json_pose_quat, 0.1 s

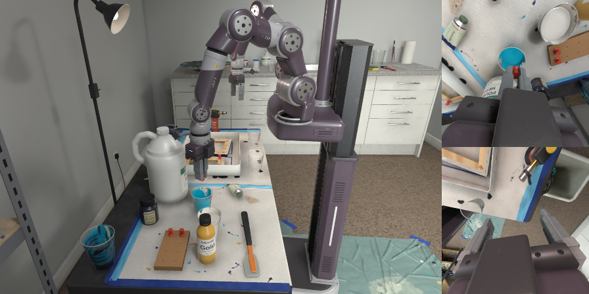R 321 -439 240, 1 -1 -100, 52 -86 1, 94. L 361 348 163, 2 1 -100, 45 89 2, 13. Base. Camera 152 1191 648, 15 -90 -41, -99 -15 -2
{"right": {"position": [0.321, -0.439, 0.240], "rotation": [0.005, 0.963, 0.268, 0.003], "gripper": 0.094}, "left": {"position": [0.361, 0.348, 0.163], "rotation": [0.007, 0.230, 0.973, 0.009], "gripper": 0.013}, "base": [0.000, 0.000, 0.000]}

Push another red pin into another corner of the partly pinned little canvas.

{"left": {"position": [0.351, 0.303, 0.174], "rotation": [0.006, 0.310, 0.951, 0.004], "gripper": 0.000}}
